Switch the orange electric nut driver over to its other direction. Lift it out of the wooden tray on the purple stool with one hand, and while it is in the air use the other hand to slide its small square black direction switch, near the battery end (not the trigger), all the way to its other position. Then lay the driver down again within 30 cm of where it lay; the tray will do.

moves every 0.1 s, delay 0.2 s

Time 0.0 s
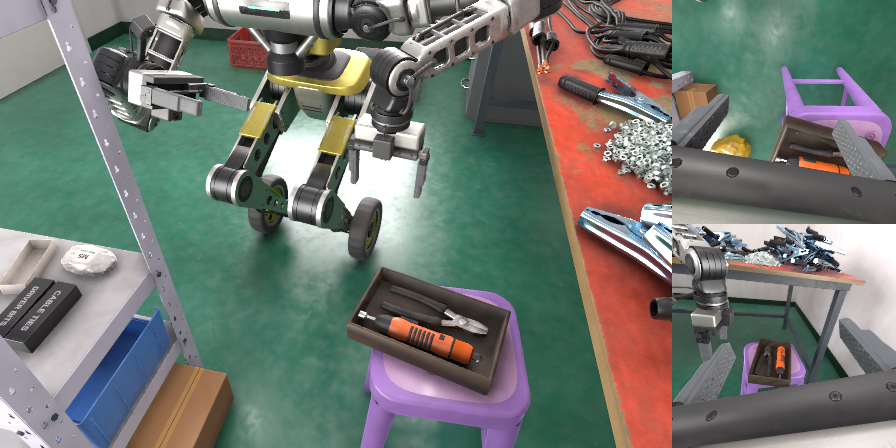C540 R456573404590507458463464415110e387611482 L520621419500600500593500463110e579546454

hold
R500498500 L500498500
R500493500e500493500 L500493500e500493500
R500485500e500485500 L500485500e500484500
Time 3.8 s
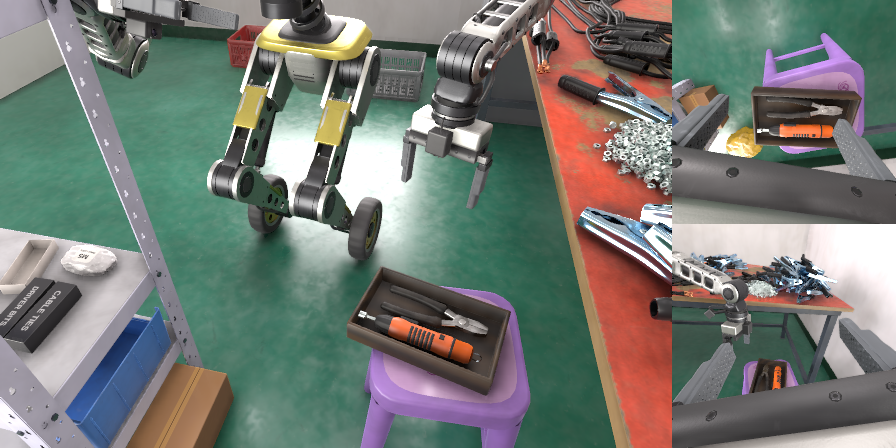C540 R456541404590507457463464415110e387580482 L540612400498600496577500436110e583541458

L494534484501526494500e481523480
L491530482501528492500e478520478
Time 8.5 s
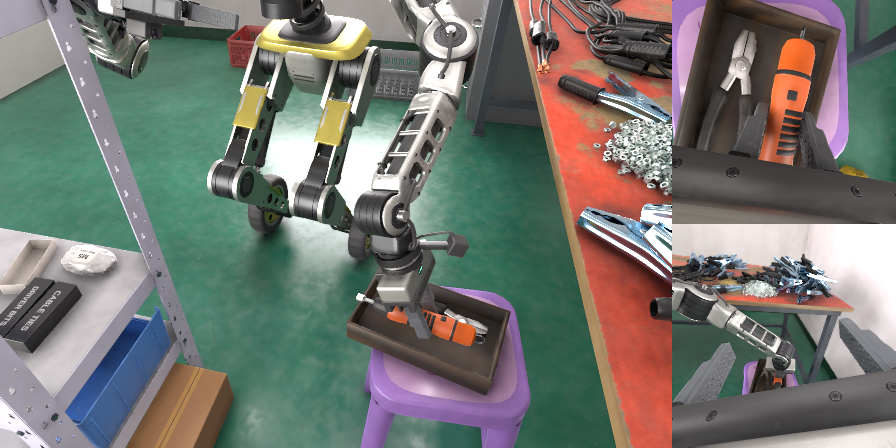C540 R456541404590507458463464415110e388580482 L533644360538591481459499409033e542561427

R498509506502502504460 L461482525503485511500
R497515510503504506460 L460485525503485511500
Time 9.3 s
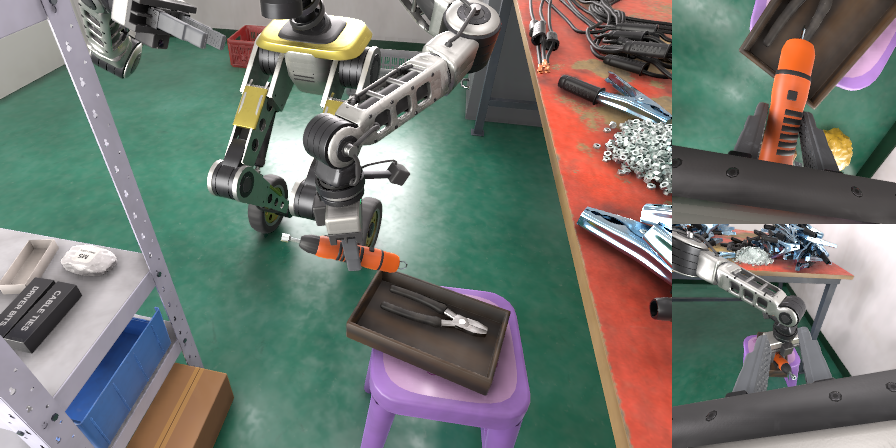C540 R454553411583524450459465416030e380583490 L502627381514599501499501400033e547557427

R494526517506507510500 L460485525507484508500e493500497
R494526517506506510500 L461484525507485508500
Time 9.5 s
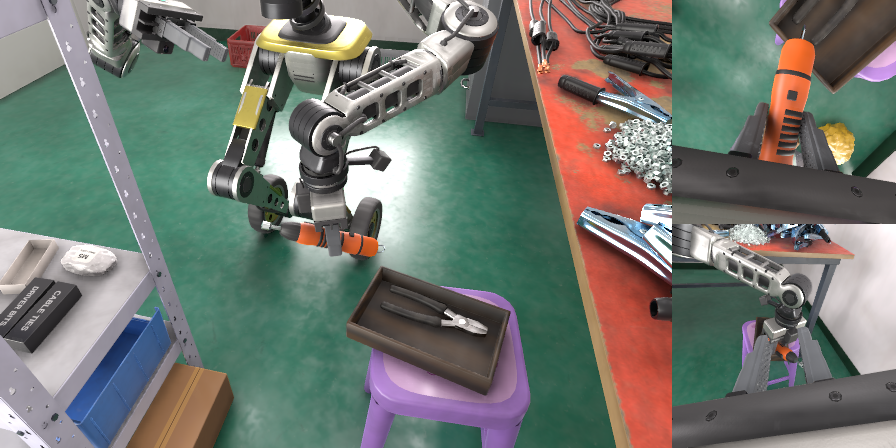C540 R453559415578533447457466416030e378584493 L494624386507600506510505401033e546557427

R494526517505506510500 L461484525508485508500
R495526517505507510500 L461484524508485507500
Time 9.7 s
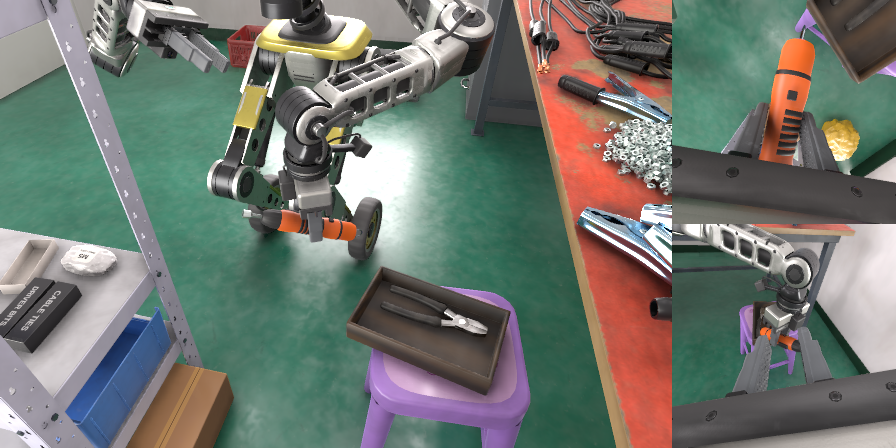C540 R452565419573540444455467417030e376585496 L485621392500599511522511403033e544557426

R494526517506507509500 L461484524508485506500
R494525518506507509500e501507510 L461484525509485506500
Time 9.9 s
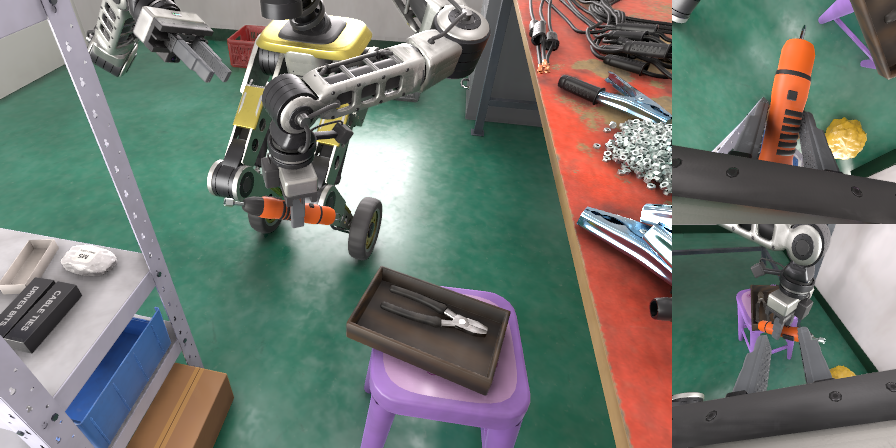C540 R451570422567548443454466418030e375585498 L477618397493598517532518407033e542558426

R494526517505507510500 L461484525510486506500
R495526514505508510500 L461484525510486506500
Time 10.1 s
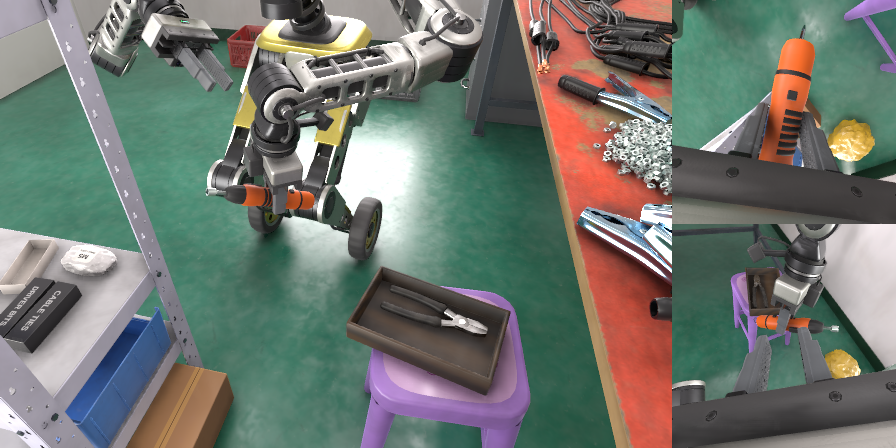C540 R450576426560554442451467419030e374586500 L469614402487597521541525412033e539559425

R496526510505508510500 L461484525510486506500e486504498
R500523504505507509500 L462484524511486505500
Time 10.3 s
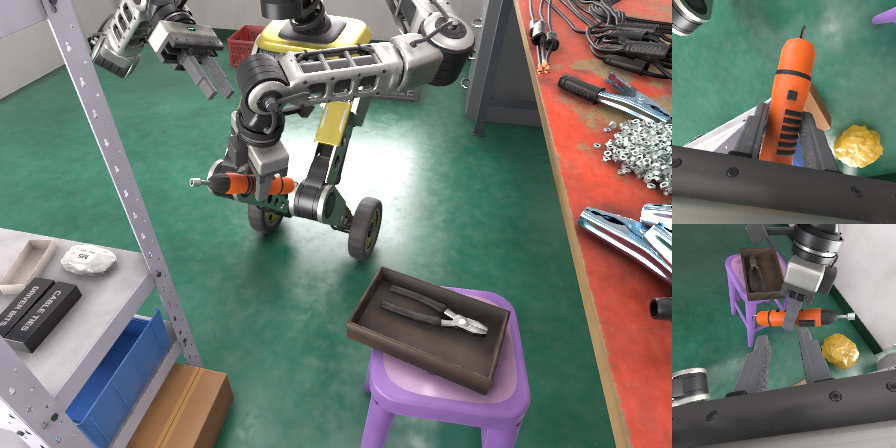C540 R448581430553561441450466420030e375588502 L460611408480594527549533419033e536561425

R502520498505505508500 L464484522510487505500
R502515495503504506500 L472488517508490504500
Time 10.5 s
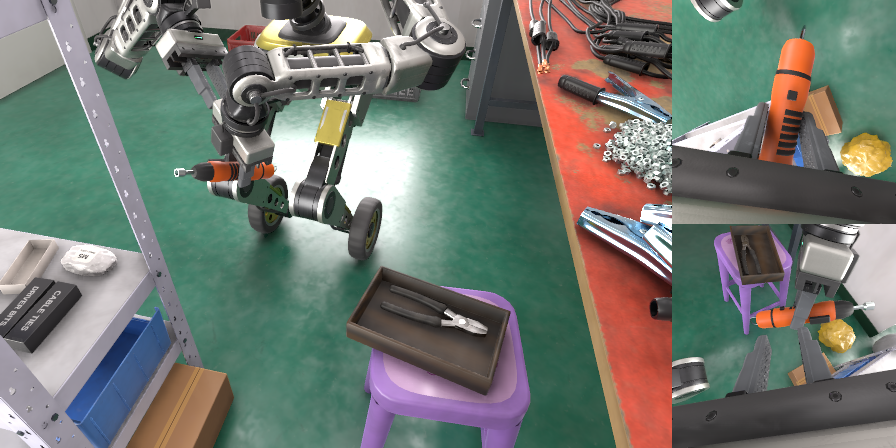C540 R447587432544567440447465422030e376589503 L452608414473591531556541428033e533562425

R502510496502503504500 L482492511506494502500
R501505498 L491496506503497501500
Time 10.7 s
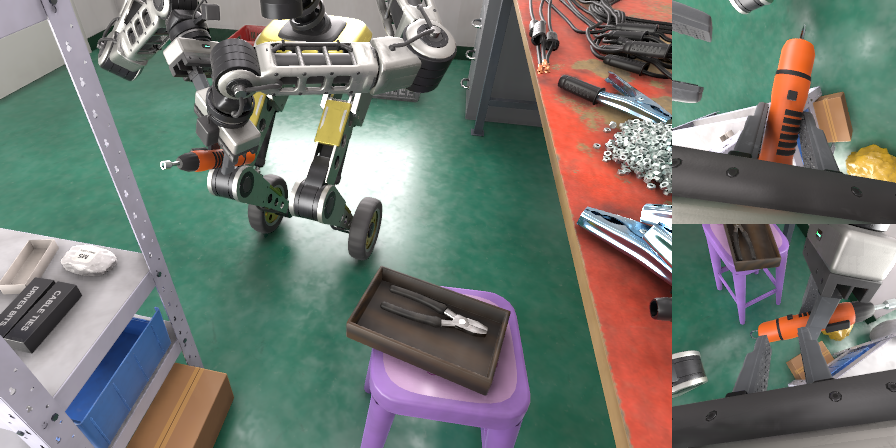C540 R448591432538571441446465423030e378590502 L444605419467588535561548437033e530563425

R500501499 L497498502
hold
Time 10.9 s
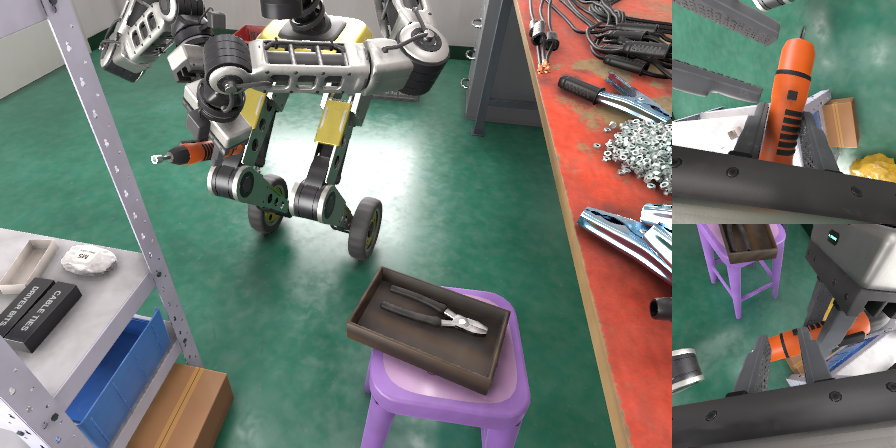C540 R448594431534573441445465424030e379590500 L440603421464585537563552443033e527564425

hold
R502504494
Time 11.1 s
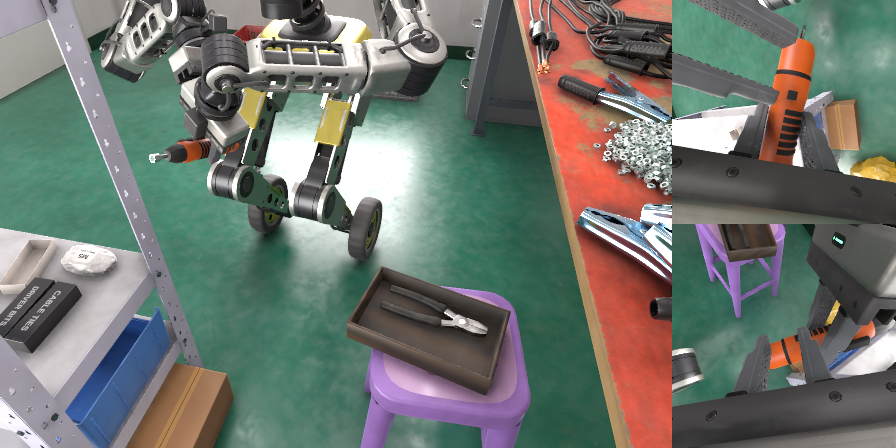C540 R448594431534574441445465424030e380590500 L439603422463585538564553444033e527564425

R503509489500500501500
R502511489
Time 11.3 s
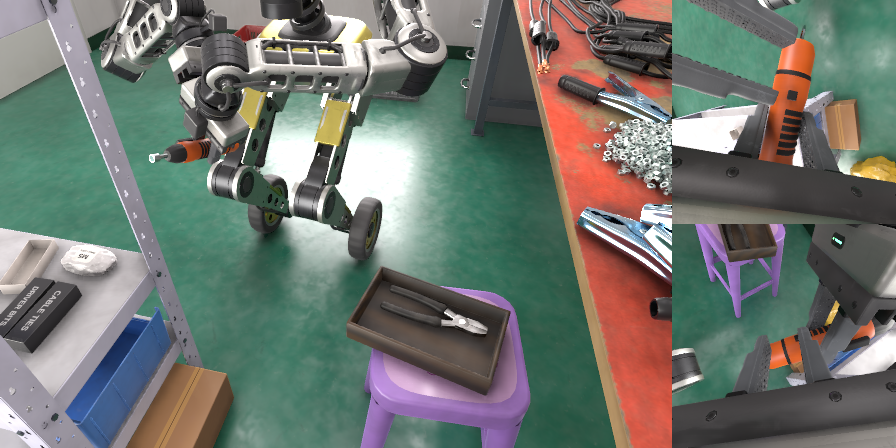C540 R448594431534574441445465424030e380590500 L439603422463585538564553444033e527564425

R501509493
R501507499
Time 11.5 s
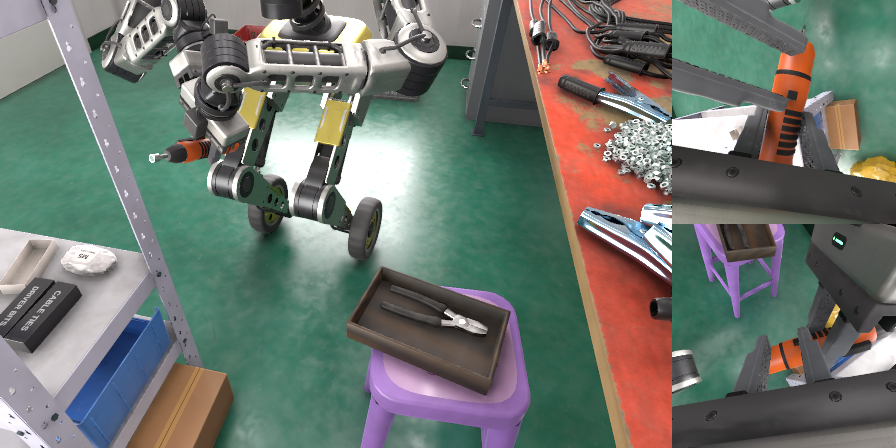C540 R449596428533574442445465424030e380590499 L439603422463585538564553443033e527564425

R503505504
R504503507
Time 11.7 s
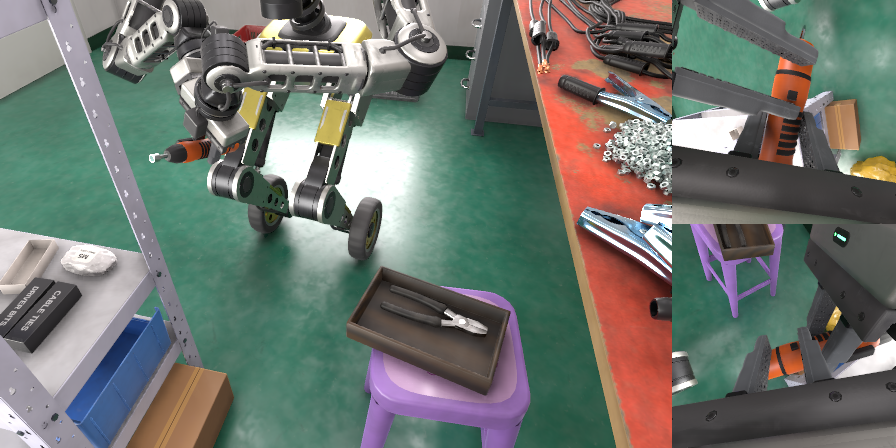C540 R449598427533574441446464424030e381590499 L439603422463585537563553443033e527564425

R504503508
R504502508
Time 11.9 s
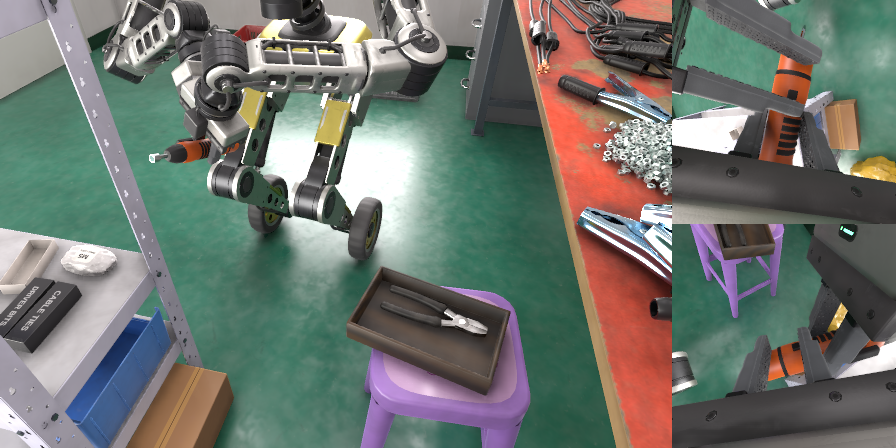C540 R449599427533574441445464424030e381591500 L439603422463585538563553443033e527564425

R504502507
R504502506
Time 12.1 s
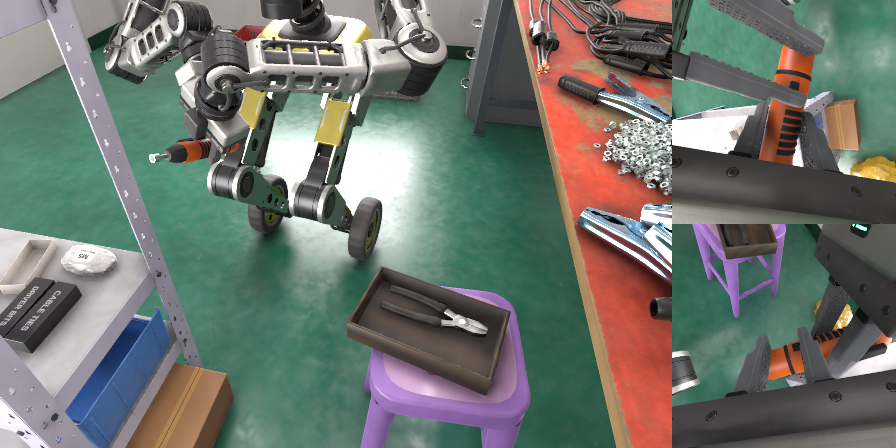C540 R450600429533574441445464424030e381591501 L439603422463585538563553443033e527564425

hold
hold
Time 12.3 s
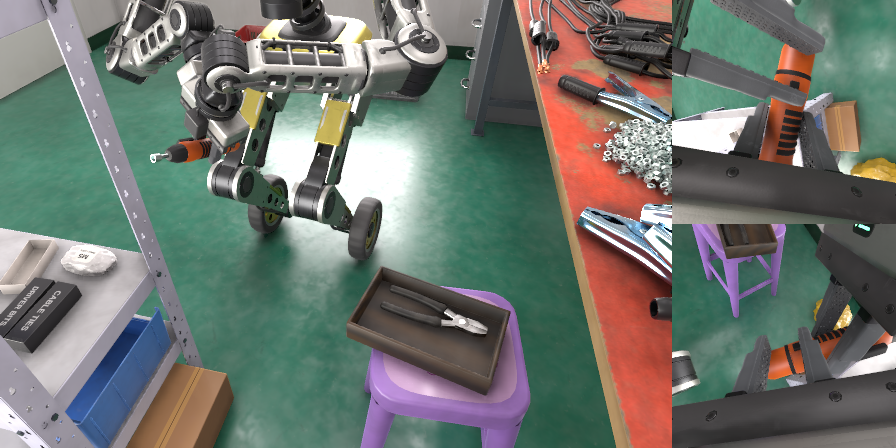C540 R450600429532574441445463425030e381592501 L439603423464585538563553443033e527564425

R501496500
R498491498 L500497495
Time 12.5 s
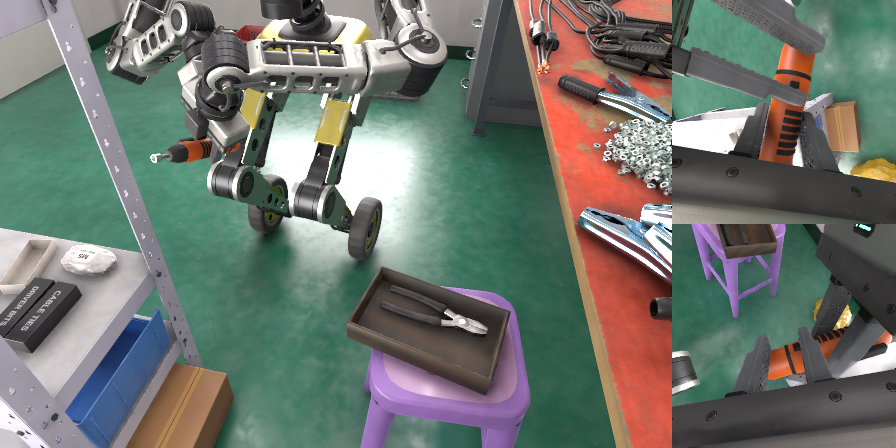C540 R451600429532573440445463425030e381592502 L439603423464585538563553443033e527564425

R496483504 L507501491497502500500
R493477513 L517506488495506499500
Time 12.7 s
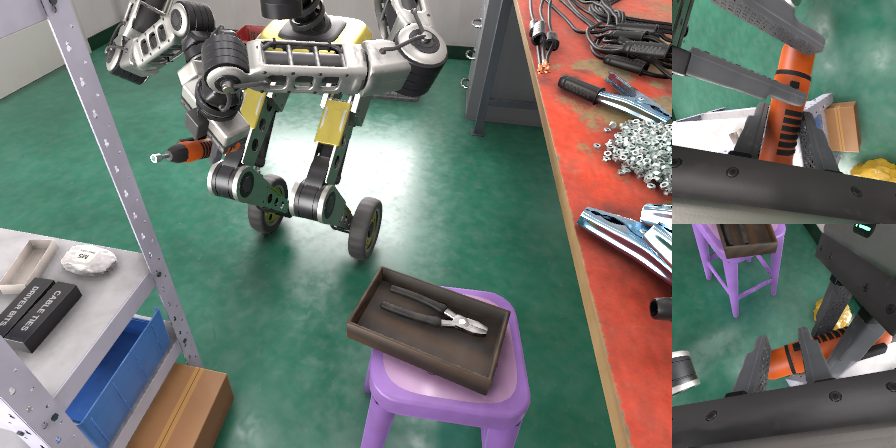C540 R450600429532574441445464425030e381591501 L439603423464585538563553443033e527564425

R492474518 L527510483492509497500
R492475518 L535513478490512496500
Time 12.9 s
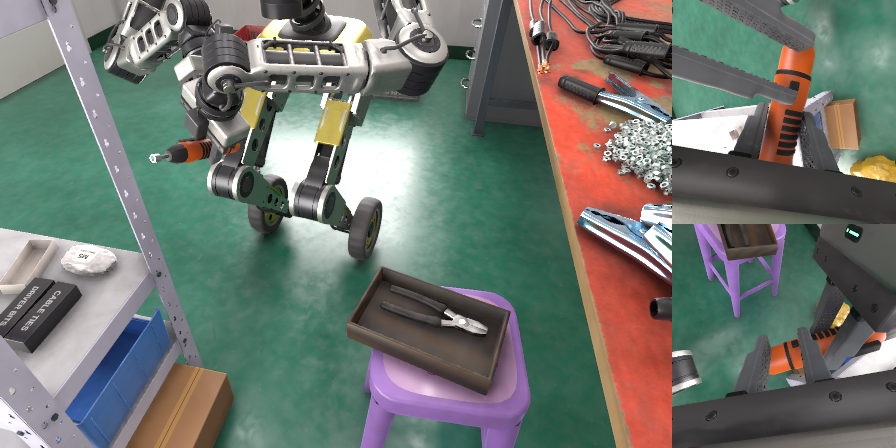C540 R450596430533574441446464424030e381590500 L440603421464586537563552442033e528564425

R494481515 L539514476489514495500
R496488510500500500540 L539514475490514495500
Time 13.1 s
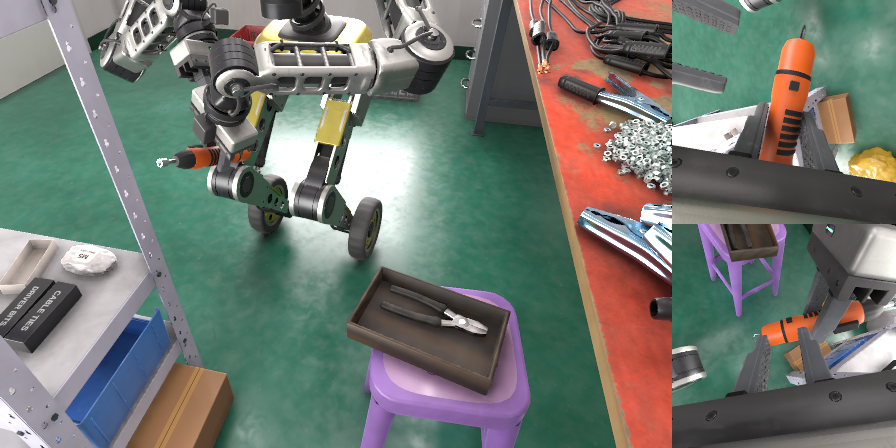C540 R448591434533574441446464424030e379589499 L446606417468588534560547435033e530563425

R498494505500500500540 L539514475490514494500
R499498501500500500540 L540515475490515494500e514491501
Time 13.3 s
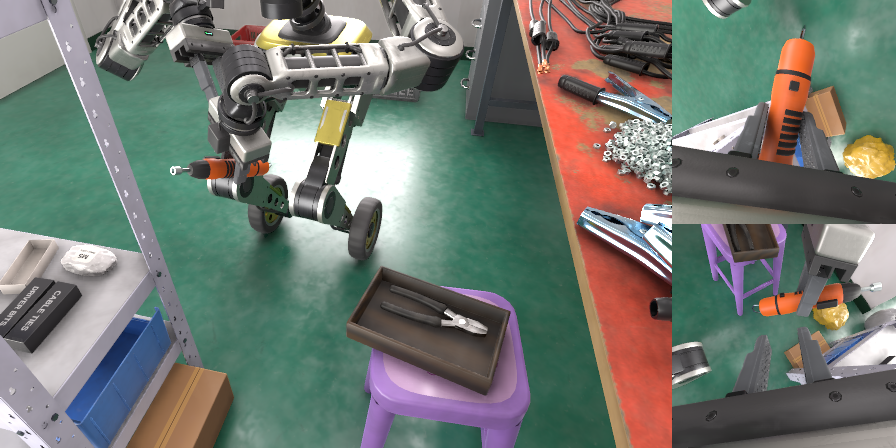C540 R447586437533574441446464424030e378588499 L454609412474592530554540426033e534562425

R500499500500500500540 L540514475491515494500e514491501
L539514475491515494500e513493502
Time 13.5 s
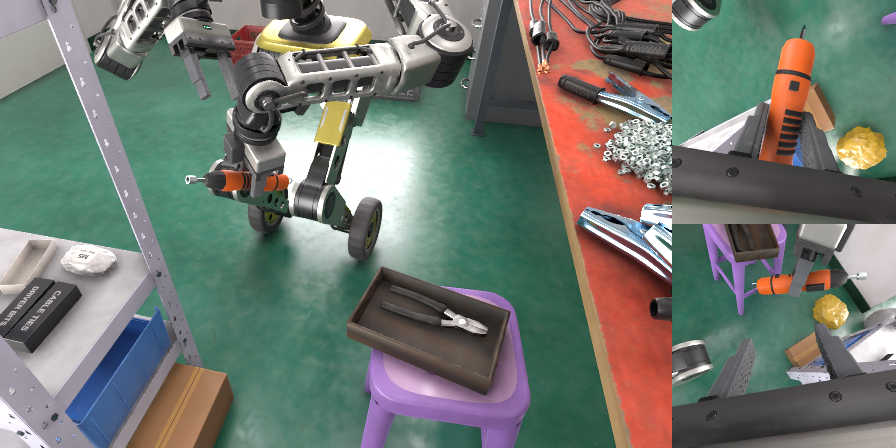C540 R446585438533574441445464424070e377588499 L462612407481595526547532418033e537561425

R501500500 L539514475492515493500
L539513475492515492500
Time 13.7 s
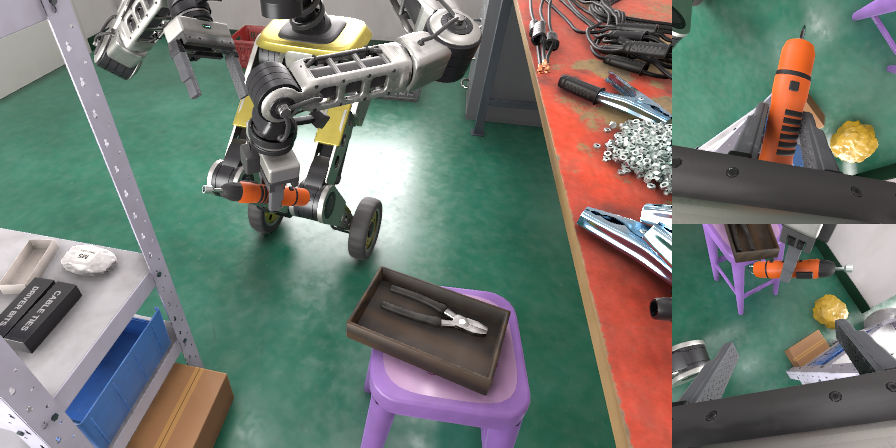C540 R446585438533574441445464424110e377588499 L471615401487597521538524411033e540559426

L539514475493515492500
L540514475493515492500
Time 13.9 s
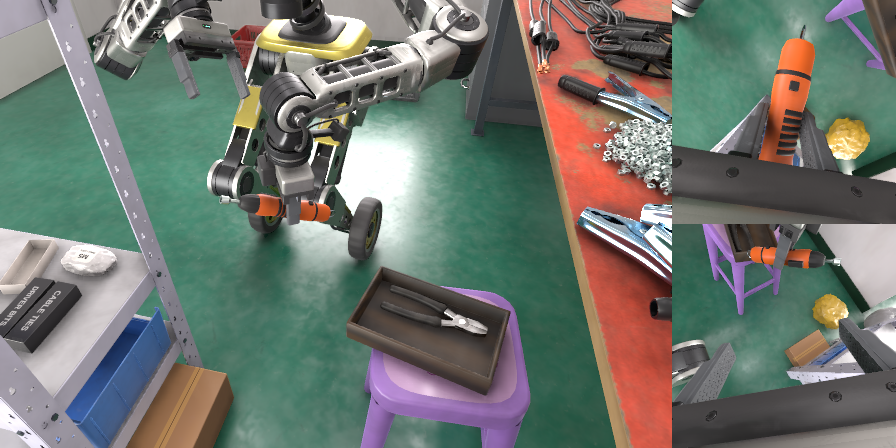C540 R446585438533574441445464424110e377587499 L479619396494599516529517406033e543558426

L540513475494516492500
L539513475494516491500
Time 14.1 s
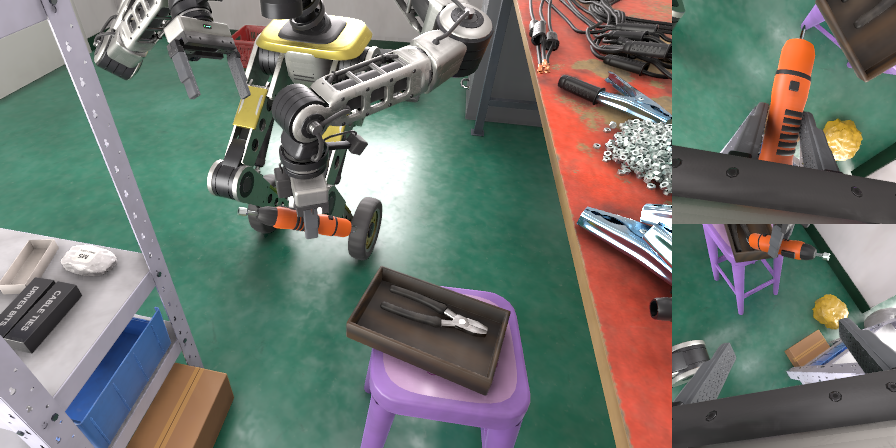C540 R446585438533574441445464424110e378588499 L488622390502599511519510402033e544557427

L539513475494515491500
L539512475495515491500
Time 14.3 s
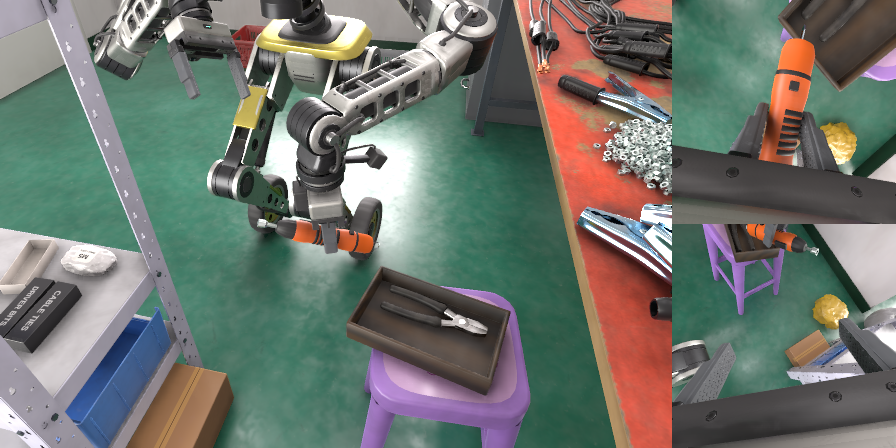C540 R446585438533574441445464424110e378588499 L496625385509599505507505400033e546557427

L539512475496515490500e501497499
L539513475496515489500e499498499
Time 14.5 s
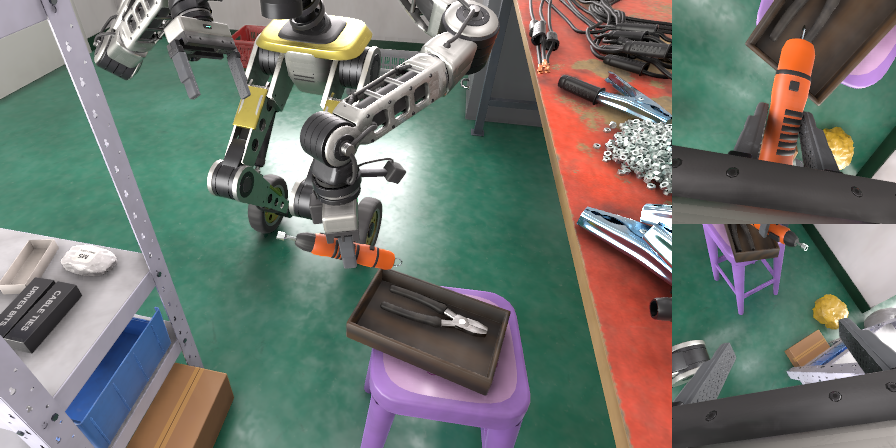C540 R446585438533574441445464424110e378588499 L505628379516599500496500400033e547557428

L539512475496515489500e498499498
L538513476497514490500e497503499
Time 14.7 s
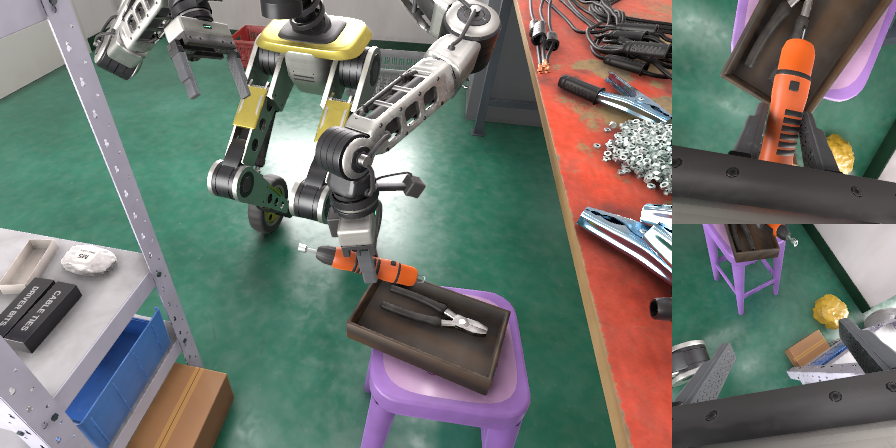C540 R446585438533574441445464424110e378588499 L513631374523597495485498401033e547557428

L535517477498513490500
L531523480499511491500
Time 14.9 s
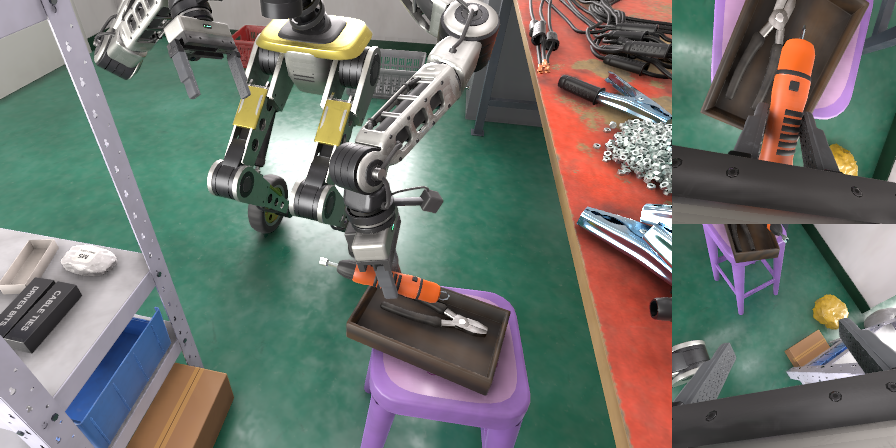C540 R446585438533574441445464424110e378587499 L522634368530595489474497404033e547556427

L519529487499508494500
L508532495499504497500
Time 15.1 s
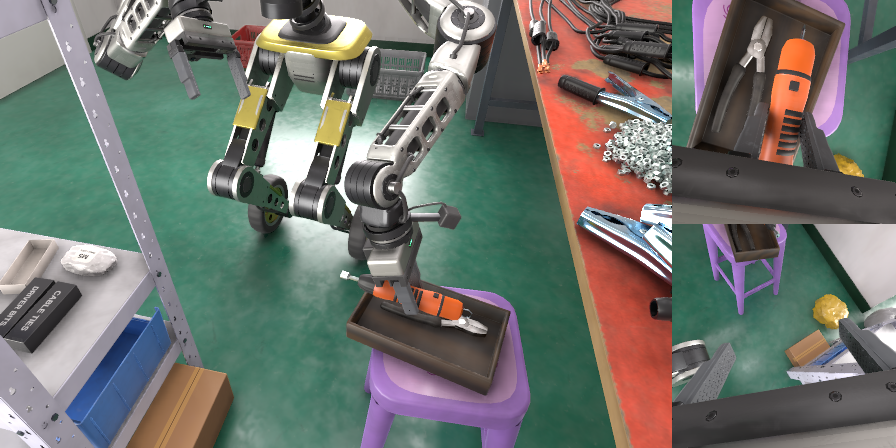C540 R446585438533574441445464424110e378588499 L530638363535592485464498407033e545558427

L501530499
L499526500
